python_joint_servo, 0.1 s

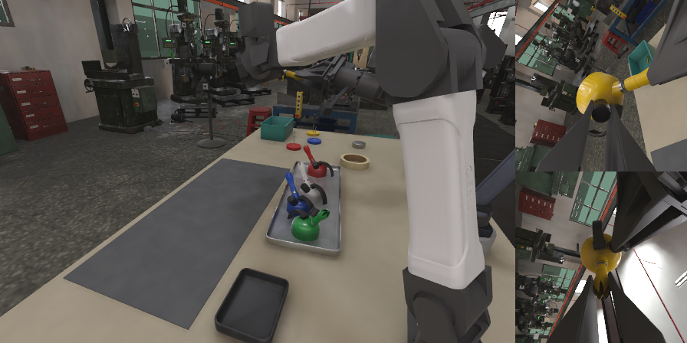R joints 41 -18 145 -54 133 45, 415 -116 293, 97 -6 22, -15 56 82, 17. L joints 30 20 83 0 55 102, 468 -89 324, 41 -90 -18, -37 2 -93, 18. Camera 178 583 363, 41 -81 -43, -89 -46 1
right.servo_j([0.717, -0.319, 2.527, -0.945, 2.328, 0.779])
right.gripper.move(0.017)
left.servo_j([0.524, 0.343, 1.449, -0.003, 0.963, 1.776])
left.gripper.move(0.018)

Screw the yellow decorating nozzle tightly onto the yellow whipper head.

right.servo_j([0.684, -0.294, 2.586, -1.028, 2.290, 1.235])
right.gripper.move(0.015)
left.servo_j([0.525, 0.343, 1.449, -0.003, 0.963, 1.776])
left.gripper.move(0.008)
